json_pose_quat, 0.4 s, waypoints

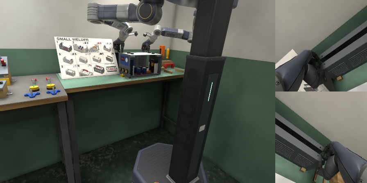R 597 -155 975, 11 0 -99, 99 -1 11, 9, tips 17 29 107, 18 62 107, 6 44 67, -9 40 60, -21 39 54. L 598 104 977, 12 1 -99, -99 0 -12, 9, tips 18 -29 107, 19 -63 108, 6 -44 66, -10 -40 59, -21 -40 53. Base. Camera -550 689 1104, 78 -53 -34, -55 -83 5
{"right": {"position": [0.597, -0.155, 0.975], "rotation": [0.038, 0.708, 0.704, 0.040], "gripper": 0.009, "thumb": [0.017, 0.029, 0.107], "index": [0.018, 0.062, 0.107], "middle": [0.006, 0.044, 0.067], "ring": [-0.009, 0.040, 0.060], "little": [-0.021, 0.039, 0.054]}, "left": {"position": [0.598, 0.104, 0.977], "rotation": [0.044, -0.707, 0.705, -0.039], "gripper": 0.009, "thumb": [0.018, -0.029, 0.107], "index": [0.019, -0.063, 0.108], "middle": [0.006, -0.044, 0.066], "ring": [-0.010, -0.040, 0.059], "little": [-0.021, -0.040, 0.053]}, "base": [0.000, 0.000, 0.000]}

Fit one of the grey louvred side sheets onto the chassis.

{"right": {"position": [0.593, -0.155, 1.010], "rotation": [0.045, 0.707, 0.704, 0.046], "gripper": 0.000, "thumb": [0.018, 0.036, 0.102], "index": [0.019, 0.055, 0.105], "middle": [0.006, 0.045, 0.065], "ring": [-0.010, 0.042, 0.057], "little": [-0.021, 0.040, 0.053]}, "left": {"position": [0.595, 0.104, 1.012], "rotation": [0.049, -0.706, 0.705, -0.047], "gripper": 0.000, "thumb": [0.019, -0.044, 0.099], "index": [0.021, -0.049, 0.100], "middle": [0.006, -0.045, 0.064], "ring": [-0.010, -0.041, 0.057], "little": [-0.021, -0.041, 0.051]}}
